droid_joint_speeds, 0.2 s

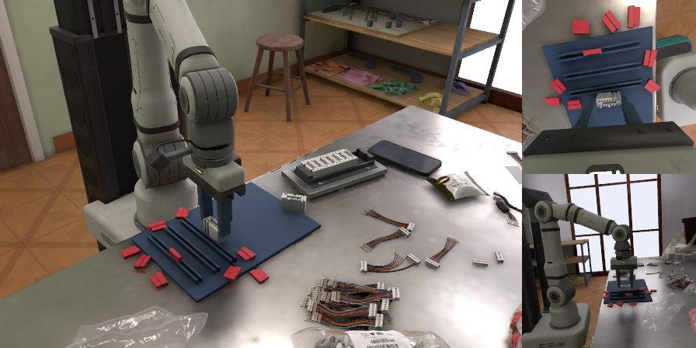R joints 21 -7 121 0 66 -102, 381 -120 787, 0 0 -100, -99 15 0, 43. Torso joints 158. Camera 871 -530 1271, -58 62 -52, 72 69 1

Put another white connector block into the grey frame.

[-0.01, -0.05, -0.09, 0.00, 0.15, 0.01, 0.70, 0.000]
